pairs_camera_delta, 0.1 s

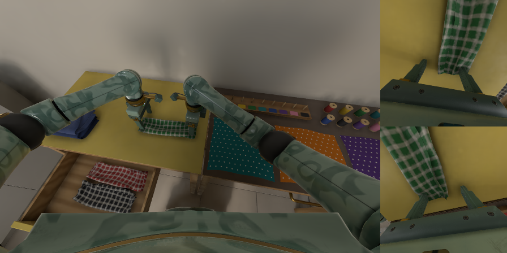R 17 -11 627, 0 53 85, 21 -83 52, 80. L -201 -35 642, 0 53 85, -20 83 -52, 80. Base. Head 0 58. Camera 1307, 0 -53 -85

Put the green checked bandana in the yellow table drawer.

R: position x=+1 y=-4 z=-2 rotation rx=+0.1 ry=+0.0 rz=+0.0 | L: position x=+1 y=-3 z=-1 rotation rx=+0.1 ry=+0.0 rz=+0.0 | base forward=+0 left=+0 turn_left=+0.0
